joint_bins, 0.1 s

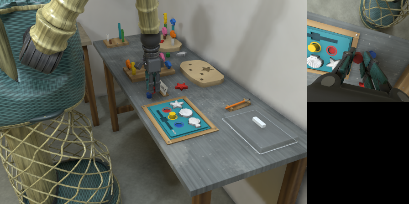R joints 146 14 23 138 -64 -26 66, 485 -122 866, 0 1 -100, -12 99 1, 24. Torso joints 571. Base. Camera 262 -1276 1497, 16 84 -52, 98 -21 -4

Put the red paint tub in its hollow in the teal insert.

128 137 122 125 126 123 116 47 129 128 128 128
